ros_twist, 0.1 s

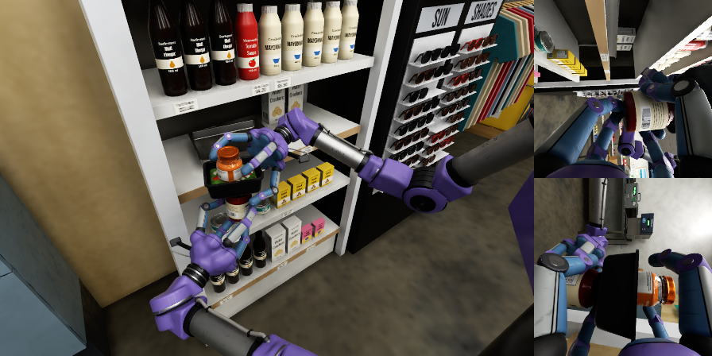R 639 -97 1058, 19 97 -15, 72 -3 69, 124, tips 0 -72 179, 72 0 178, 0 72 178, -72 1 179. L 640 -98 934, 0 -99 14, 71 10 70, 47, tips 0 56 178, 10 0 177, 0 -11 177, -55 -3 178. Camera 317 336 1446, 38 -71 -59, -89 -46 -2

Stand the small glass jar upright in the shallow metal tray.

right_twist: {linear: {x: -0.009, y: -0.044, z: 0.009}, angular: {x: 0.00, y: 0.00, z: 0.00}}
right_gripper: {position: 0.124}
right_thumb: {thumb_x: 0.000, thumb_y: 0.000, thumb_z: 0.000}
right_index: {index_x: 0.000, index_y: 0.000, index_z: 0.000}
right_middle: {middle_x: 0.000, middle_y: 0.000, middle_z: 0.000}
right_ring: {ring_x: 0.000, ring_y: 0.000, ring_z: 0.000}
left_twist: {linear: {x: 0.000, y: 0.000, z: 0.000}, angular: {x: 0.00, y: 0.00, z: 0.00}}
left_gripper: {position: 0.032}
left_thumb: {thumb_x: 0.000, thumb_y: 0.000, thumb_z: 0.000}
left_index: {index_x: 0.000, index_y: 0.000, index_z: 0.000}
left_middle: {middle_x: 0.000, middle_y: 0.000, middle_z: 0.000}
left_ring: {ring_x: 0.000, ring_y: 0.016, ring_z: 0.000}
